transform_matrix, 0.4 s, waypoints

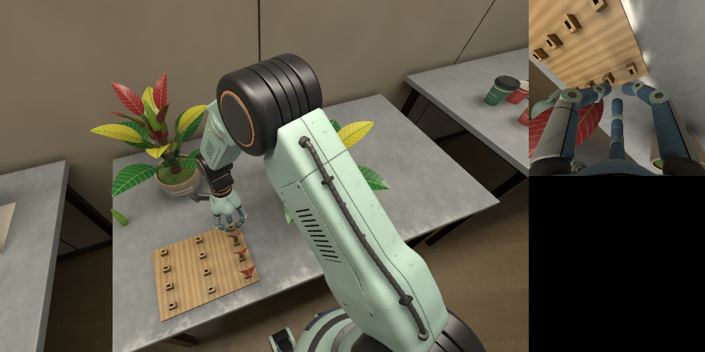R 410 163 91, -22 -1 -98, 52 -84 -11, 19, tips 0 -18 146, 15 9 147, -15 10 147. Base. Head -20 53. Camera 41 184 811, 57 -21 -80, -34 -94 0
matrix: 0.823 0.524 -0.221 0.410 0.535 -0.845 -0.010 0.163 -0.192 -0.111 -0.975 0.091; gripper: 0.019; thumb: 0.000 -0.018 0.146; index: 0.015 0.009 0.147; middle: -0.015 0.010 0.147
base: 0.000 0.000 0.000
head: -0.352 0.921

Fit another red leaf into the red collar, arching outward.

matrix: 0.832 0.509 -0.218 0.382 0.522 -0.853 0.002 0.162 -0.185 -0.116 -0.976 0.064; gripper: 0.013; thumb: 0.000 -0.013 0.146; index: 0.011 0.006 0.147; middle: -0.010 0.006 0.147
head: -0.348 0.922
